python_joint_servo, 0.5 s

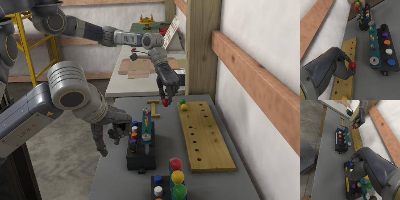R joints 85 49 -62 110 85 -101 -46, 364 -294 214, 0 0 -100, 47 88 0, 21, tips 15 22 124, 15 72 125, 6 43 74, -10 40 66, -21 39 60. L joints 44 68 -86 88 80 -57 -21, 520 95 147, 0 0 -100, -50 86 0, 13, tips 16 -27 124, 15 -65 125, 7 -44 63, -10 -42 57, -22 -41 51. Torso joints 677. Base. Camera 482 -848 598, -2 90 -43, 100 1 -4
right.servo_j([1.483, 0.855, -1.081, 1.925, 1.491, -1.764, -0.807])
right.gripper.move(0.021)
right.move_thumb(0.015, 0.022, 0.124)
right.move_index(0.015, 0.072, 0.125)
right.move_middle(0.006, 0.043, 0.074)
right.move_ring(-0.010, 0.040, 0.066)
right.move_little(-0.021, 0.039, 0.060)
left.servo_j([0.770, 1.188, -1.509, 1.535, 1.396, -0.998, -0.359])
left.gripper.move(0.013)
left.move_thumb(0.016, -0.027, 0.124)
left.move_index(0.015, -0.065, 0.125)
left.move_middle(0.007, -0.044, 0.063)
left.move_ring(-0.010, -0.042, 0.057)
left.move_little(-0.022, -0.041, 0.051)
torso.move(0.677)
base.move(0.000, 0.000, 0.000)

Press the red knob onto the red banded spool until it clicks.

right.servo_j([1.483, 0.854, -1.082, 1.924, 1.489, -1.763, -0.808])
right.move_thumb(0.015, 0.022, 0.125)
right.move_middle(0.006, 0.044, 0.074)
right.move_little(-0.021, 0.039, 0.059)
left.servo_j([0.690, 1.247, -1.514, 1.816, 1.234, -1.054, 0.058])
left.gripper.move(0.000)
left.move_thumb(0.018, -0.054, 0.115)
left.move_index(0.019, -0.040, 0.115)
left.move_middle(0.007, -0.045, 0.063)
left.move_ring(-0.011, -0.043, 0.056)
left.move_little(-0.021, -0.041, 0.052)
